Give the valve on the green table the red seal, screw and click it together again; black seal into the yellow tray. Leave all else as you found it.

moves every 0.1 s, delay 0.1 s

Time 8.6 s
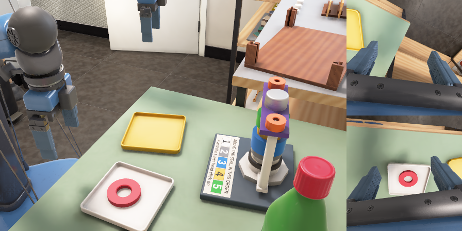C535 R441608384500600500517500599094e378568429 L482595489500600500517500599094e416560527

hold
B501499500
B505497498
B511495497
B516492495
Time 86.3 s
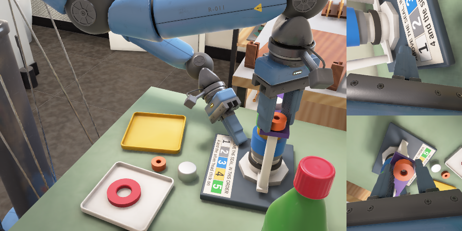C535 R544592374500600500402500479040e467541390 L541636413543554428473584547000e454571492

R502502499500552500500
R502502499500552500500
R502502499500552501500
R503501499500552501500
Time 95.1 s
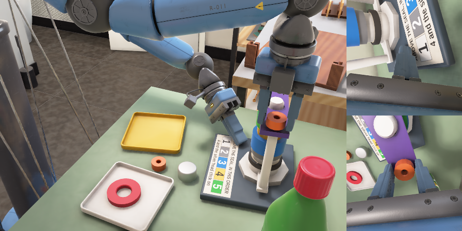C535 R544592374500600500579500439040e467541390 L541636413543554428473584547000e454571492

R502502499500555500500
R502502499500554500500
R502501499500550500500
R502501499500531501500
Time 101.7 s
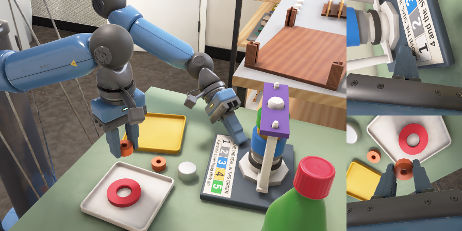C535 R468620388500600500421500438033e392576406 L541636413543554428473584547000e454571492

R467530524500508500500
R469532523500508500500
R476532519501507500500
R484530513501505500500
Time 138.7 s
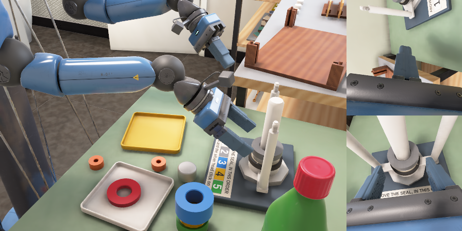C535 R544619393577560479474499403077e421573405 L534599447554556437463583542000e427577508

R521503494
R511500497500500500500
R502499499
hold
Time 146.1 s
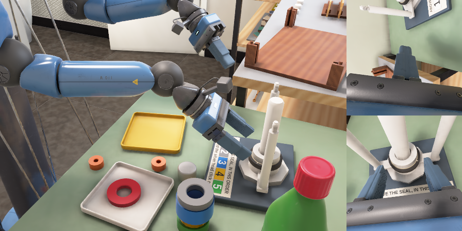C535 R539621394577560479474500403070e415575405 L535599447554556437463583542000e427577508

R527509493
R528507493
R521504495
R511501497
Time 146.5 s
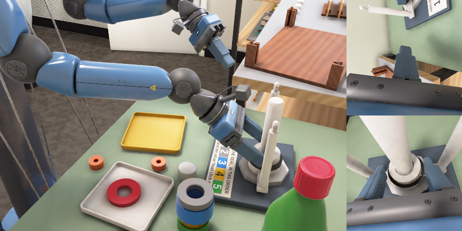C535 R551624391578560481475501403070e427571404 L535600447554556437463583542000e427577508

R502499499
hold
R498499500500500500485
hold
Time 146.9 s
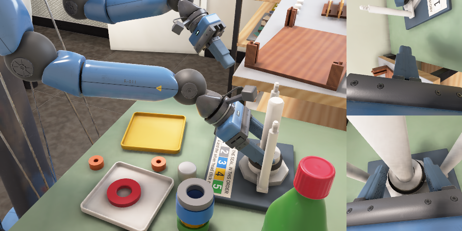C535 R551624391578560480475501403070e428571404 L535599447554556437463583542000e427577508

hold
R501500500
hold
hold
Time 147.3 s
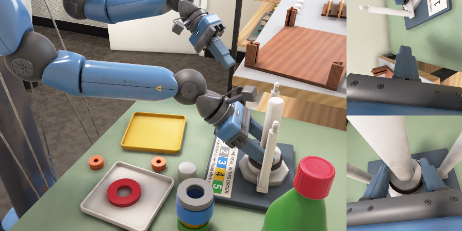C535 R551624391578560481475501403058e428571404 L535599447554556437463583542000e427577508

R500500500500500500495
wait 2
R500480500
R500460500
R500451500
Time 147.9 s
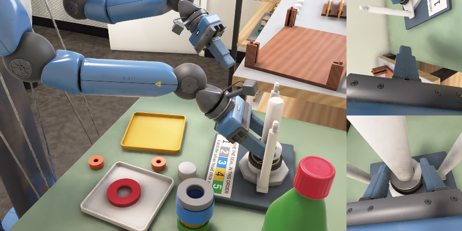C535 R551615391577560481475500403058e426572404 L535599447554556437463583542000e427577508

R500450500
R500449500
R500450500
R501455500
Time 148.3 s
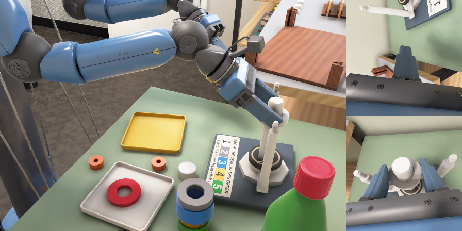C535 R551595391578560480475501403058e426572404 L535599447554556437463583542000e427577508

R499462500
R487470500500502501500
R475478499500505501500
R466493490499506500500
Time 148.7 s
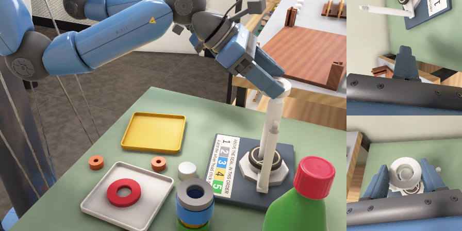C535 R547580391577561479473500404058e428571404 L535600447554556437463583542000e427577508

R461506481500506500500
R460514476500506500500
R463519474500507500500
R465522474500507500500
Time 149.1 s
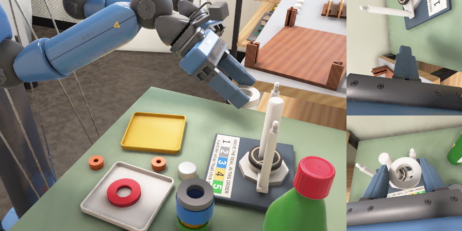C535 R530583382574561472464500407058e414575404 L535599447554556437463583542000e427577508

R467523475500506500500
R468525475499506500500
R469526474499507500500
R470528475500507500500
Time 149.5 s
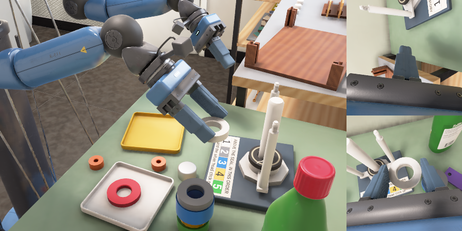C535 R516594371571561464455500411058e399577404 L535599447554556437463583542000e427577508

R472530476500506500500
R477531480500506500500
R483529486500505500500
R491517493
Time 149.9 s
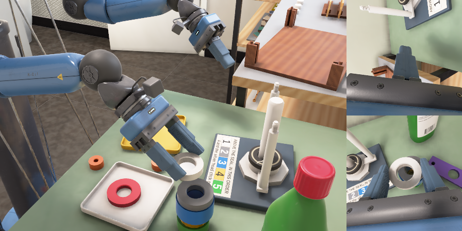C535 R505607361568561458447500415058e389576407 L535599447554556437463583542000e427577508

R497505498
R500500500
hold
hold
hold
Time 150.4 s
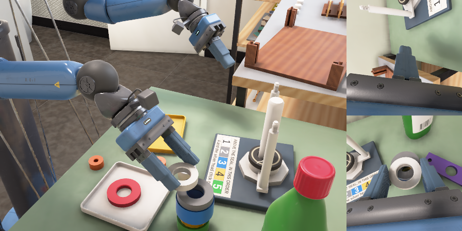C535 R503610360567561457446500416058e387576407 L535599447554556437463583542000e427577508

R511501493
R519504487499501500500
R515509490
R507511496500500500515
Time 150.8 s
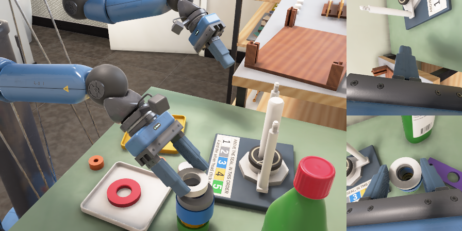C535 R508611356567560456446500416058e392576406 L535599447554556437463583542000e427577508

R501506499
R499501500
hold
hold
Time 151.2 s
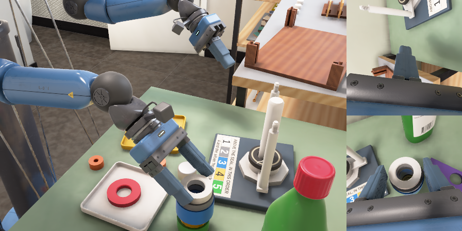C535 R509614356567560457446500416073e394577406 L535599447554556437463583542000e427577508

hold
hold
R500500500
hold
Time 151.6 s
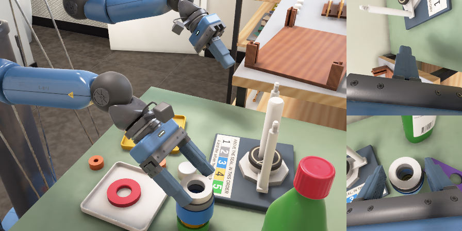C535 R509614356567560457446500416073e394577406 L535599447554556437463583542000e427577508

hold
R500488500
R500476503500500500510
R501476517500497500500
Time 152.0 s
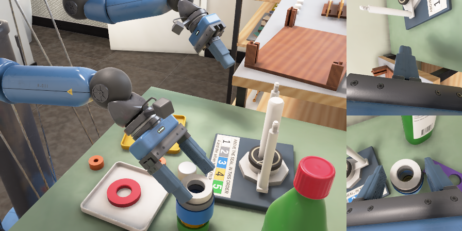C535 R509609356567560457446500416073e394577406 L535599447554556437463583542000e427577508

R504482533500494500500
R513490540500493500500
R522497540500493500500
R529503538500493499500
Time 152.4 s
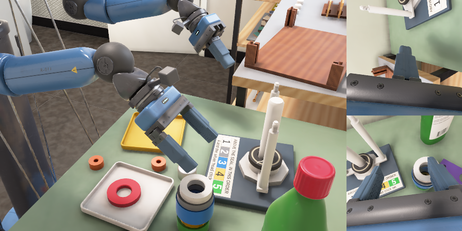C535 R513604370570560462453500412083e393577405 L535599447554556437463583542000e427577508

R531508535500493499500
R532513532500492500500
R532517530501492500500
R530523526501493500500
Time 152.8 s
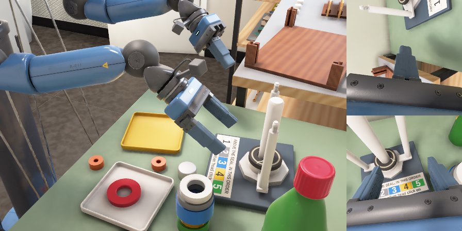C535 R529609387575560471464500407083e405576405 L535599447554556437463583542000e427577508

R528528521500493500500
R523531513500493500500
R516530506501494500500
R507518501
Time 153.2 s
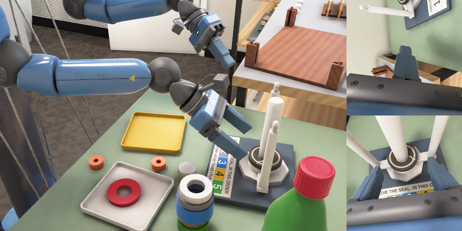C535 R538621394577560478473500404083e413575405 L535599447554556437463583542000e427577508

R501505499500499500500
hold
hold
R514505497
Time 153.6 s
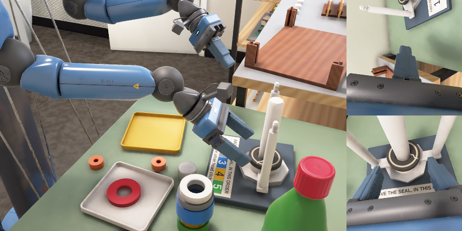C535 R540624394577560480475500403083e415575405 L535599447554556437463583542000e427577508

R527510493
R527507492
R521504494
R511501497
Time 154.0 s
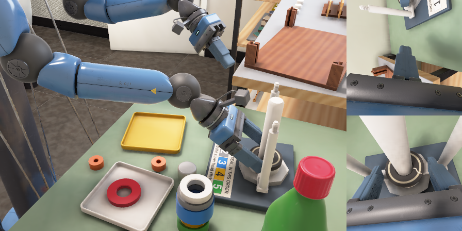C535 R550627391577560480475500403083e425572404 L535600447554556437463583542000e427577508

hold
hold
R499499501500500500485
hold
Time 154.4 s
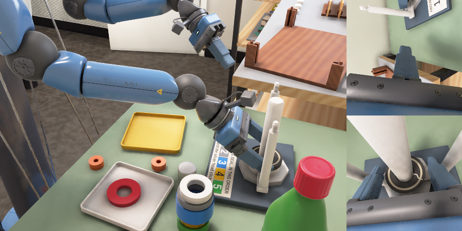C535 R551627391577560480475500403083e429571404 L535599447554556437463583542000e427577508

R501500500
hold
hold
hold
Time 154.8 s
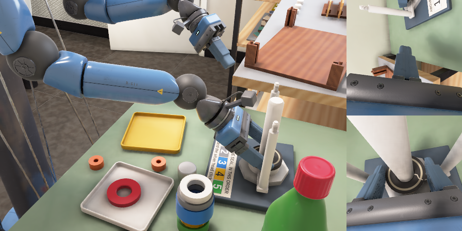C535 R551627391577560480475500403073e429571404 L535600447554556437463583542000e427577508

hold
R500499500500500500494
hold
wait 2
R499479500
